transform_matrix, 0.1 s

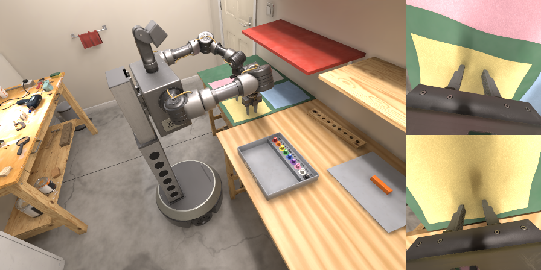R 540 -122 17, -1 0 -100, 99 -15 -1, 40. L 564 47 18, 0 0 -100, 99 -14 0, 40. Base. Camera -57 -968 860, 20 69 -70, 89 -42 -16
right matrix: 0.145 0.989 -0.006 0.540 0.989 -0.145 0.000 -0.122 -0.001 -0.006 -1.000 0.017; gripper: 0.040
left matrix: 0.143 0.990 -0.002 0.564 0.990 -0.143 -0.002 0.047 -0.002 -0.002 -1.000 0.018; gripper: 0.040
base: 0.000 0.000 0.000

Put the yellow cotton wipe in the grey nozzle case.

right matrix: 0.145 0.989 -0.006 0.539 0.989 -0.145 0.000 -0.122 -0.001 -0.006 -1.000 0.015
left matrix: 0.143 0.990 -0.002 0.563 0.990 -0.143 -0.002 0.046 -0.002 -0.001 -1.000 0.015
